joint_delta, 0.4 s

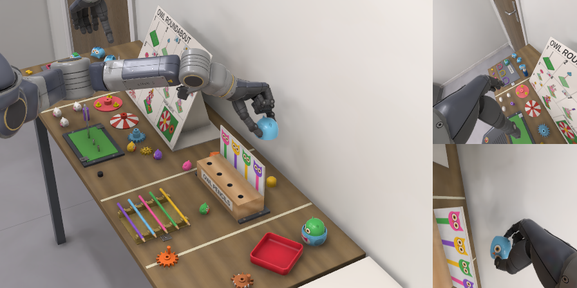R joints -22 74 75 80 -45 -56 -87, 635 -426 174, 14 -61 -78, 97 23 0, 32, tips 15 15 124, 15 77 125, 6 45 63, -10 43 55, -22 42 51. L joints 7 111 -91 71 85 -114 138, 531 57 283, 10 -16 -98, -23 -96 13, 96, tips 15 12 123, 21 -106 124, 4 -106 125, -13 -107 122, -28 -104 102. Torso joints 473. Camera -420 -1349 1093, 57 59 -57, 72 -70 -1

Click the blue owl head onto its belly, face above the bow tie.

R644509506466585451373485t502524495i502476494m500500500r500500500l501499501
